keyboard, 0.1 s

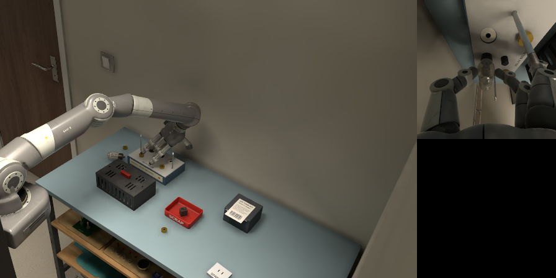R -102 1166 1541, -41 86 30, -59 0 -81, 35, tips 0 -31 175, 30 95 177, 0 28 178, -30 94 176. Base. Camera 1272, 5 58 81, 100 -9 0

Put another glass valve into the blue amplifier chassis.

> z4 thumb 0 -2 0 middle 0 1 0
